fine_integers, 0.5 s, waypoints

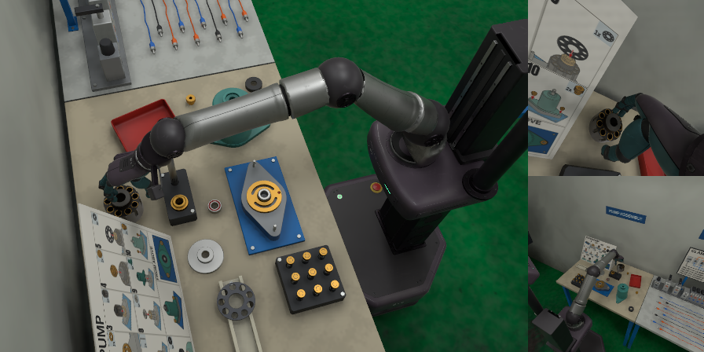R 788 -6 971, -1 0 -100, 97 -22 -1, 64, tips 15 7 124, 24 86 126, 6 86 125, -10 40 66, -22 39 60. Base. Camera 686 576 2022, -17 -46 -87, -96 28 4
78809,-606,97146,-24536,-19524,138,6389,1508,746,12427,2359,8627,12560,623,8644,12517,-982,4032,6630,-2163,3929,6011,0,0,0

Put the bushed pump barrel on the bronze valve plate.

82150,-3212,94623,-24476,-19708,75,6412,1520,701,12427,2362,8558,12561,627,8570,12515,-982,4031,6638,-2147,3930,6020,3,11,0
